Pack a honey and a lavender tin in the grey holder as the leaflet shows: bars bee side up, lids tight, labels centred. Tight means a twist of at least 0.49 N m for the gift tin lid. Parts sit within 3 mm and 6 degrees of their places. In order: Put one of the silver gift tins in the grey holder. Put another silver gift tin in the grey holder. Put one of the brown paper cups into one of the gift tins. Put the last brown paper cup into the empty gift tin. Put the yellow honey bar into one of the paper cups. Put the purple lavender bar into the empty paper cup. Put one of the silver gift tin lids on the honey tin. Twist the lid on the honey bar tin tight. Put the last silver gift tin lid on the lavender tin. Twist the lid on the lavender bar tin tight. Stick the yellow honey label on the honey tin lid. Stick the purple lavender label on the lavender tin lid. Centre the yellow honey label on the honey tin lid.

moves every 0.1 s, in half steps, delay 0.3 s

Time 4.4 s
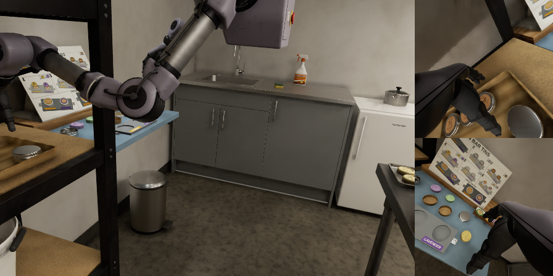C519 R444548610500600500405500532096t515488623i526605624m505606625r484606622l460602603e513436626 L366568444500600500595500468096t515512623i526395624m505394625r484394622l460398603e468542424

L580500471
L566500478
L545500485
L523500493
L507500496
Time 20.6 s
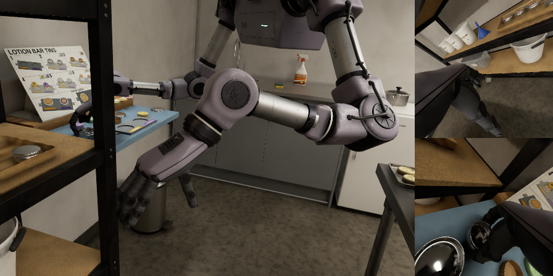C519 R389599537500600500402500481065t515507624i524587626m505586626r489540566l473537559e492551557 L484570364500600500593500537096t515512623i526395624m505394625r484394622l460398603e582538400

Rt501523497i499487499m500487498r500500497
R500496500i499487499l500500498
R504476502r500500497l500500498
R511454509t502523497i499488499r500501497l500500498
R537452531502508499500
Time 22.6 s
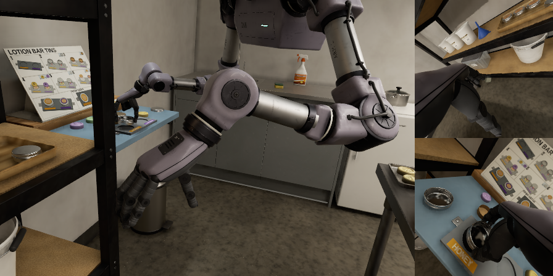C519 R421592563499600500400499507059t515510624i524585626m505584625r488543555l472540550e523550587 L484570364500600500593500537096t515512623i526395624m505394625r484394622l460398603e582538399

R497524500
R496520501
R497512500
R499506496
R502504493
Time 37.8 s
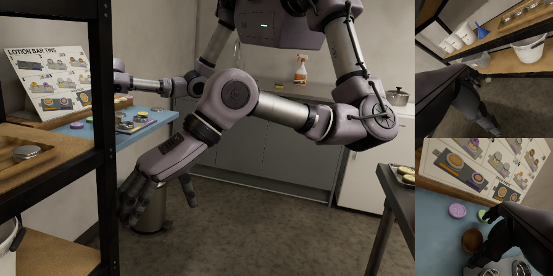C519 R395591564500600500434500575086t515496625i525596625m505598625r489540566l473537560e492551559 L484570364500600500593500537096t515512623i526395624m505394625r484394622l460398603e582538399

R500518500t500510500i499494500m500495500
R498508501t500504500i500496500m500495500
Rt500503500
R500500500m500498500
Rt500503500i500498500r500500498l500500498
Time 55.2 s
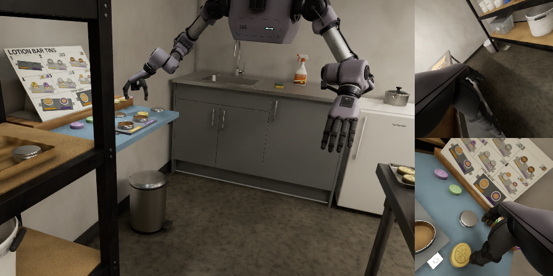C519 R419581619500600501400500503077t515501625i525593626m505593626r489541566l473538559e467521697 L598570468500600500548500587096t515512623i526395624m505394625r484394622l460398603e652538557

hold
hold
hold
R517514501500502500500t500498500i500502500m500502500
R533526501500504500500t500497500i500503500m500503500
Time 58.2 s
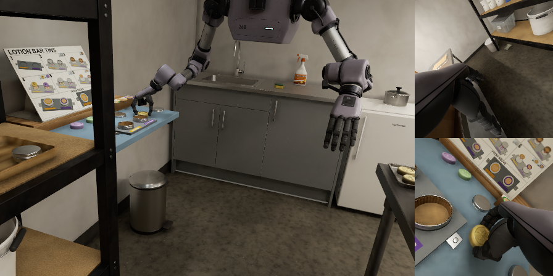C519 R427600619500600500400500507047t515515624i523577625m505576625r489541562l473538556e493541689 L599570468500600500548500588096t515512623i526395624m505394625r484394622l460398603e652538558

R488470415500476500500
R488488403500474500500m500493499r500501497l500501498
R488500397500472500500
R487500398500472500500
R487500401500474500500r500501499l500501498
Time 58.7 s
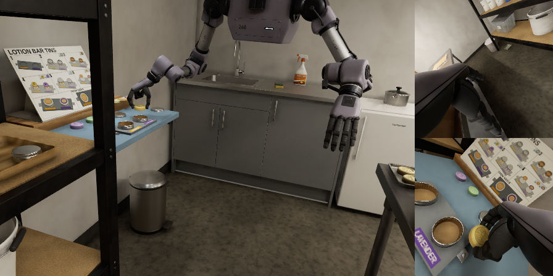C519 R425589602500600500400500491047t515514624i523577625m505576625r488542558l473539553e490547677 L599570468500600500548500588096t515512623i526395624m505394625r484394622l460398603e652538558

R487500401500474500500
R488500403500474500500
R488500405498474501500
R492500426498480501500
R494500447498486501500
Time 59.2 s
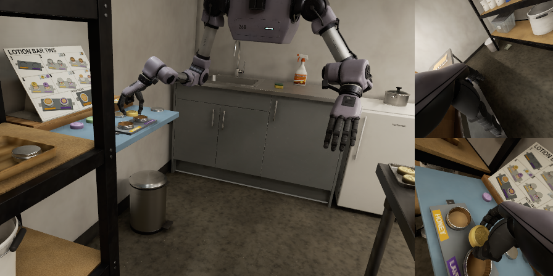C519 R422589578501600500405501469047t515514624i523577625m505576625r488543556l472540551e492554655 L599570468500600500548500588096t515512623i526395624m505394625r484394622l460398603e652538558

R496500474500492500500
hold
R499500498
R500500500498500501500
hold
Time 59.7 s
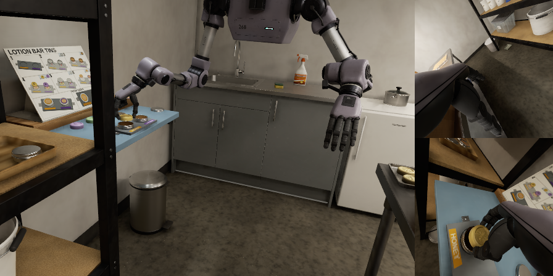C519 R420589563500600500410500456047t515514624i523577625m505576625r488543556l472540551e491555638 L599570468500600500548500588096t515512623i526395624m505394625r484394622l460398603e652538558

hold
R499508498
R497516497
R497520497
R497518500
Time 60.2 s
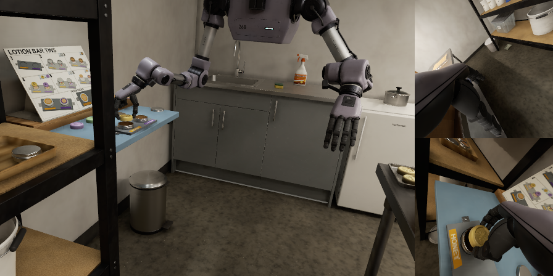C519 R420589563500600500410500456047t515514624i523577625m505576625r488543556l472540551e491555639 L599570468500600500548500588096t515512623i526395624m505394625r484394622l460398603e652538558

R498514501
R500510500
hold
hold
hold
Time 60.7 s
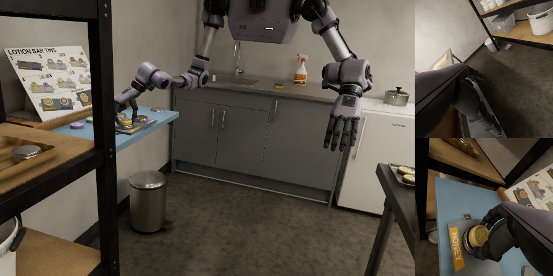C519 R419594563500600500410500456047t515514624i523577625m505576625r488543556l472540551e491555638 L599570468500600500548500588096t515512623i526395624m505394625r484394622l460398603e652538558

Rt500507500i500497500m500497500
Rt500501500i500500501m500499500
Rt500499500i500501500m500501500
hold
Rt500499500i500501499m500502500
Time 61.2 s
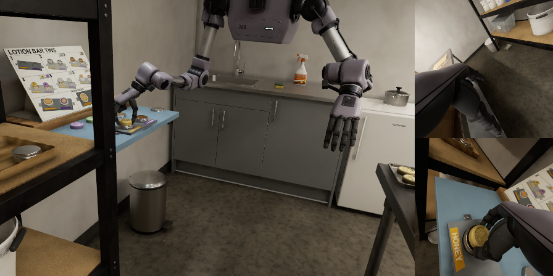C519 R419594563499600500410499456048t515513624i523577626m505576625r488543556l472540551e491555638 L599570468500600500548500588096t515512623i526395624m505394625r484394622l460398603e652538558

R500500500i500502500m500502500
Rt500496500i501505500m500507500
Rt500493500i501509500m500513500r500498505l500499504
Rt500490500i501511500m500518500r500499505l500499505
Rt500490500i501512500r500500506l500499506
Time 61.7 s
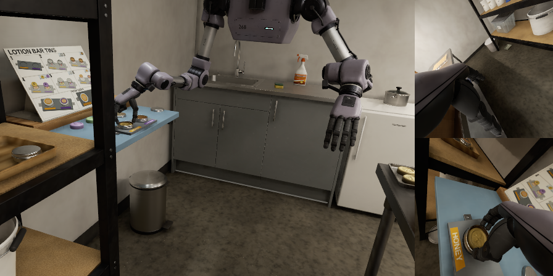C519 R420594563500600500410500456053t515511624i523580625m505578625r488543556l472540551e491555638 L599570468500600500548500588096t515512623i526395624m505394625r484394622l460398603e652538558

Rt500492500i501509500r500499505l500499505
Rt500496500m500502500r500499505l500499504
hold
Rr500499502
hold
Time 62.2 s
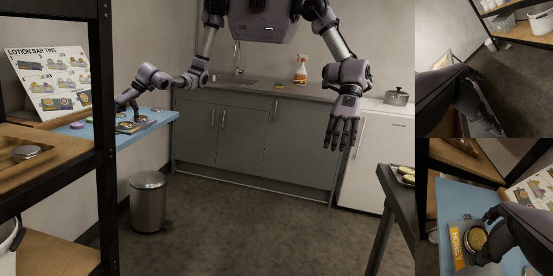C519 R420594563500600500410500456082t515498624i525594625m505596625r489541563l473538558e491555638 L599570468500600500548500588096t515512623i526395624m505394625r484394622l460398603e652538558

hold
R500498500
R500496500
R494486500
R483472499
R459470498500496500500
R428480496500488500500
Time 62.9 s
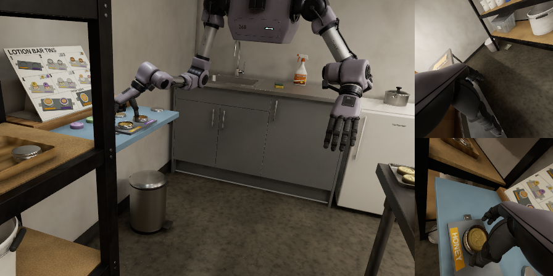C519 R419593563500600500410500456083t515498624i525595625m505596625r489540566l473538559e491555638 L599570468500600500548500588096t515512623i526395624m505394625r484394622l460398603e652538558

R410492496500484500500
R400496493500484500500
R400498493500484500500
R400498493500484500500
R403498494498486501500
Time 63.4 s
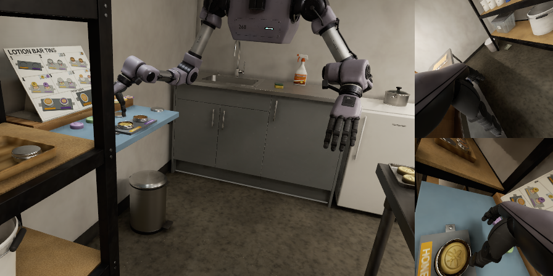C519 R403588562500600500414500448083t515498624i525595625m505596625r489540566l473538559e478551638 L599570468500600500548500588096t515512623i526395624m505394625r484394622l460398603e652538558

R403500494498486501500
R420500495498488501500
R439500497500490503500
R463500497501494502500
R483500499
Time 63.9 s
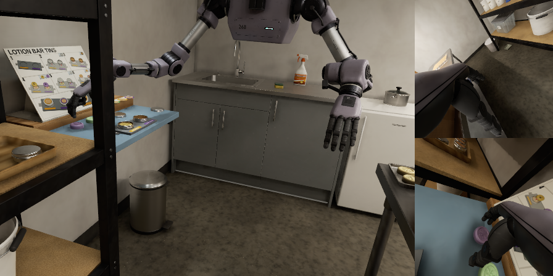C519 R376588560501600500423500436083t515498624i525595625m505596625r489540566l473538559e456538628 L599570468500600500548500588096t515512623i526395624m505394625r484394622l460398603e652538558

R493500498
hold
hold
hold
R500520500t500501500i500498500m500498500
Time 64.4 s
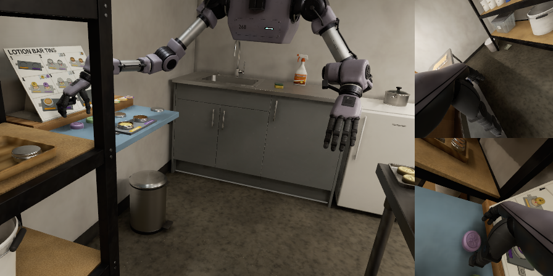C519 R370588560500600500425500434083t515498624i525595625m505596625r489540566l473538559e453534624 L599570468500600500548500588096t515512623i526395624m505394625r484394622l460398603e652538558

R500538500t500505500i499495500m500494500
R500548500t500508500i499491500m500491500
R499546498t500510500i499490500m500489500
R499536498t500511500i499489500m500489500
R500520500t500511500i499489500m500489500
R500508500t500510500i500495500m500495500
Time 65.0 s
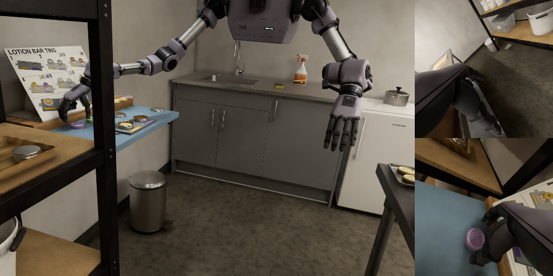C519 R370595560500600500425500434073t515502625i524590625m505591625r489540566l473538559e454534622 L599570468500600500548500588096t515512623i526395624m505394625r484394622l460398603e652538558

Rt500503500i500495500m500495500
Rt501500500i500499500m500499500
Rt501505499i500496499m500497499r500501498l500500499
Rt501511499i500494499m500496499r500500497l500500497
Rt501512498m500495499
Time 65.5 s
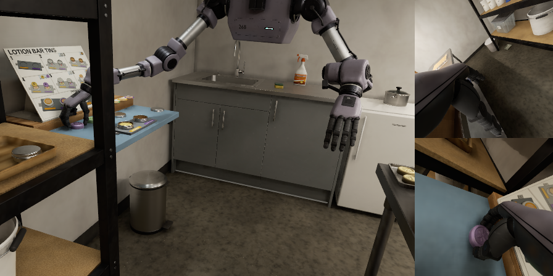C519 R370600559500600500425500434049t515514625i523578625m505578625r489540566l473538559e454534619 L599570468500600500548500588096t515512623i526395624m505394625r484394622l460398603e652538558

R500498500t500513498i499492499m500494499r500500497
R501478502m500493499r500500497l500500498
R505458503l500500498
R527448516500504500500t501513499r500500497l500500498
R554450530500506500500l500501498
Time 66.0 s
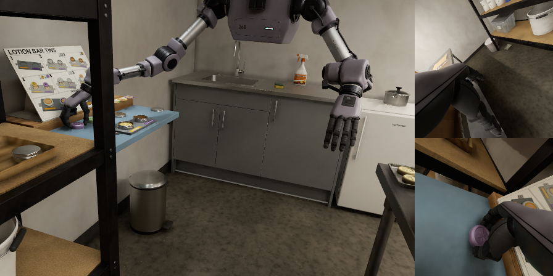C519 R370600559500600500425500434047t515515624i523577625m505577625r489540563l473538556e454534619 L599570468500600500548500588096t515512623i526395624m505394625r484394622l460398603e652538558

R578472542500508500500
R587490547499510498500r500501498l500501498
R591500548499512498500
R591502548500512497500
R591504548500512497500r500501498l500501499
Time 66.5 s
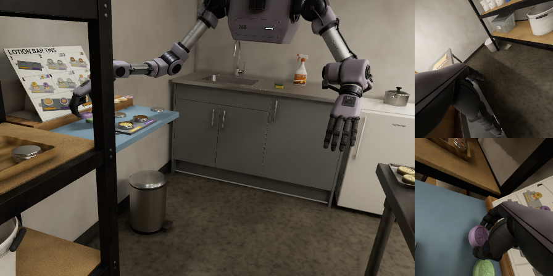C519 R383589566499600500421499438047t514514624i523577625m505576625r489540559l473539553e462543641 L599570468500600500548500588096t515512623i526395624m505394625r484394622l460398603e652538558

R592502550500512497500
R592504550499512498500
R591502548500510500500
R589502545502510499500
R584502544500510497500
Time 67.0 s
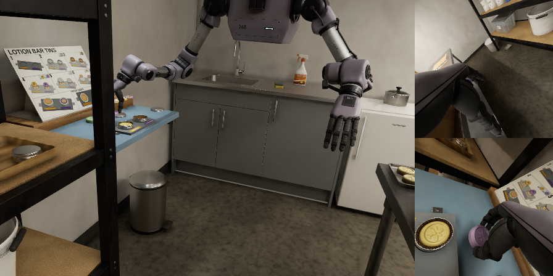C519 R407589579499600500415499447047t514514624i523577625m505576625r488542556l472540552e476547662 L599570468500600500548500588096t515512623i526395624m505394625r484394622l460398603e652538558

R564504535500508497500
R545502525502506499500
R523500512
R511502504
hold
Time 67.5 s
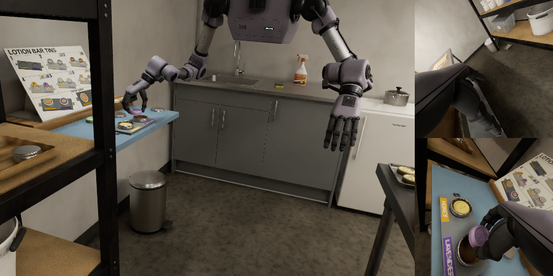C519 R426589589500600499411499454047t514514624i523577625m505576625r488542556l472540552e489549672 L599570468500600500548500588096t515512623i526395624m505394625r484394622l460398603e652538558

R501500502
hold
hold
R499510498
R497518500
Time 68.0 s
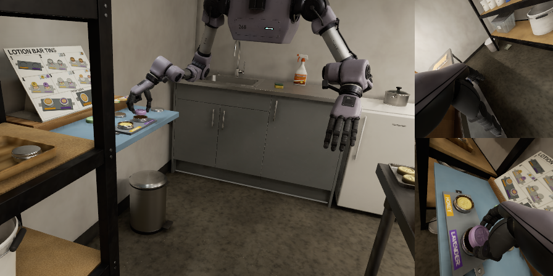C519 R430589591500600500410500456047t514514624i523577625m505576625r488542556l472540552e493549673 L599570468500600500548500588096t515512623i526395624m505394625r484394622l460398603e652538558

R498520501
R500518500
R500514500
R500508500t502514498r500501500l500500499
hold
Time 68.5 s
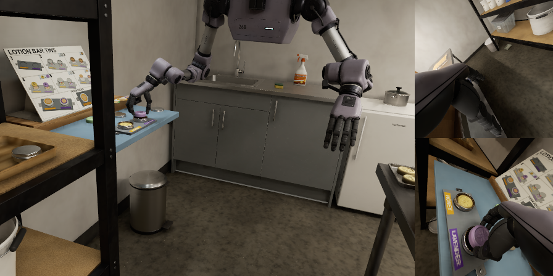C519 R429592591500600500410500455047t514514624i523577625m505576625r488542556l472540552e493549673 L599570468500600500548500588096t515512623i526395624m505394625r484394622l460398603e652538558

R500502500
hold
hold
Rt501507500i500496500m500497500
Rt499500500i500500501m500500501
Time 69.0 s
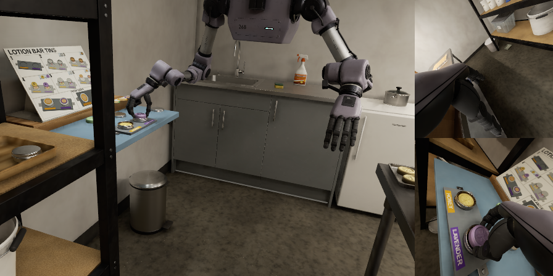C519 R429594591500600500410500455047t515515624i523577625m505576625r488543556l472540551e494550672 L599570468500600500548500588096t515512623i526395624m505394625r484394622l460398603e652538558

Rt500499500i500501500m500501500
hold
Rt501500500i500501499m500502500
Rt500499500i500502500m500502500
R500500500t500496500i500505500m500507500
